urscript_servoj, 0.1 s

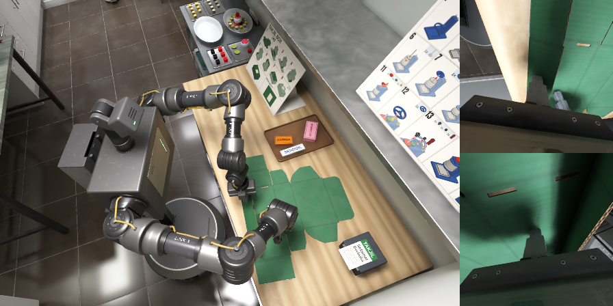R joints 96 20 -114 80 -58 34 51, 532 -117 18, -30 35 -89, -94 -27 21, 0. L joints 108 -7 -112 103 -59 6 112, 445 -55 59, 10 -9 -99, 99 5 10, 0. Torso joints 695. Base. Camera 489 -530 1183, -9 53 -84, 100 2 -9
servoj([1.6692, 0.3538, -1.9916, 1.4005, -1.0077, 0.6014, 0.8959]) # right
rq_move(255) # right
servoj([1.8928, -0.1200, -1.9551, 1.7890, -1.0382, 0.0987, 1.9588]) # left
rq_move(255) # left
set_torso([0.695])
set_base([0.000, 0.000, 0.0000])

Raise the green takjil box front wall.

servoj([1.6499, 0.3442, -2.0024, 1.3857, -1.0001, 0.5906, 0.8903]) # right
servoj([1.9050, -0.0996, -1.9667, 1.8941, -1.0296, 0.1243, 1.8627]) # left
rq_move(254) # left
set_torso([0.693])
set_base([0.000, 0.000, 0.0001])
